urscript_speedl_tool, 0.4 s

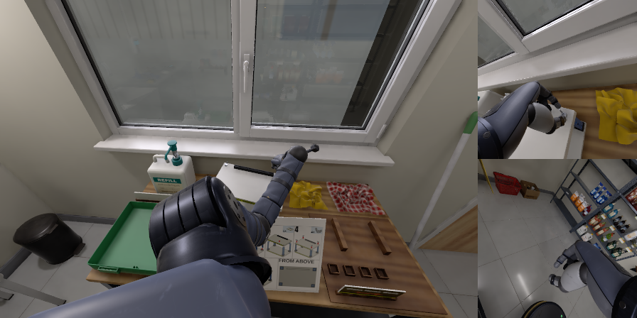R 544 489 -20, 0 100 -1, 43 -1 -90, 7, tips 15 31 125, 16 62 125, 6 44 75, -9 41 66, -21 39 59. L 218 597 639, 14 99 6, 39 0 -92, 7, tips 15 -31 124, 16 -62 125, 6 -44 74, -10 -40 66, -21 -39 59. Base. Head 72 39. Camera 829, 0 63 78, 100 0 0

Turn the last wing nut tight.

speedl(in_tool([0.000, 0.000, 0.000, 0.00, 0.00, 0.00]), a=5) # right
rq_move(237) # right
set_thumb([0.000, 0.000, 0.000]) # right
set_index([0.000, 0.000, 0.000]) # right
set_middle([0.000, 0.000, 0.000]) # right
set_ring([0.000, 0.000, 0.000]) # right
set_little([0.000, 0.000, 0.000]) # right
speedl(in_tool([-0.003, 0.003, 0.014, 0.32, 0.07, -1.93]), a=5) # left
rq_move(238) # left
set_thumb([0.000, 0.000, 0.000]) # left
set_index([0.000, 0.000, 0.000]) # left
set_middle([0.000, 0.000, 0.000]) # left
set_ring([0.000, 0.000, 0.000]) # left
set_little([0.000, 0.000, 0.000]) # left
set_base([0.000, 0.000, 0.000])
set_head([0.00, 0.00])
